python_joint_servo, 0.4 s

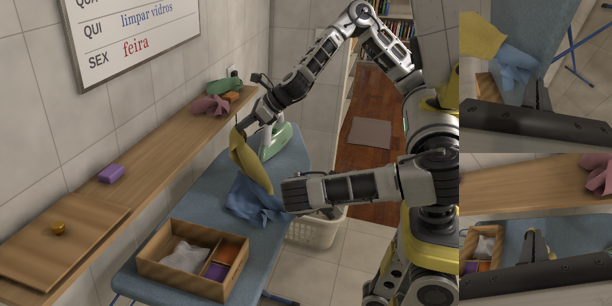R joints 134 10 -131 103 -107 46 96, 550 -21 1158, 74 9 -67, 12 -99 0, 2. L joints 69 1 -121 114 18 -108 40, 350 -3 900, 78 9 -62, -61 -7 -79, 2. Torso joints 485. Base. Camera 236 941 1653, 30 -81 -50, -94 -33 -2
right.servo_j([2.341, 0.176, -2.283, 1.794, -1.862, 0.801, 1.676])
right.gripper.move(0.002)
left.servo_j([1.212, 0.025, -2.106, 1.997, 0.316, -1.882, 0.703])
left.gripper.move(0.002)
torso.move(0.485)
base.move(0.000, 0.000, 0.000)

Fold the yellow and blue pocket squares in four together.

right.servo_j([2.341, 0.185, -2.264, 1.799, -1.855, 0.825, 1.671])
right.gripper.move(0.000)
left.servo_j([1.213, 0.024, -2.104, 1.999, 0.317, -1.884, 0.702])
left.gripper.move(0.004)
torso.move(0.484)
